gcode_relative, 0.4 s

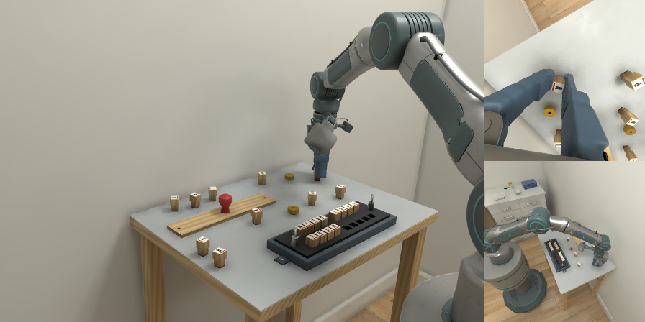R 607 -416 28, 0 1 -100, -65 76 1, 19. Camera -35 643 494, 63 -70 -34, -74 -67 2

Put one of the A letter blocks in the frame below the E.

G91 G1 X-0.4 Y-0.4 Z20.8 A0.0 B0.0 C0.0 S0.0
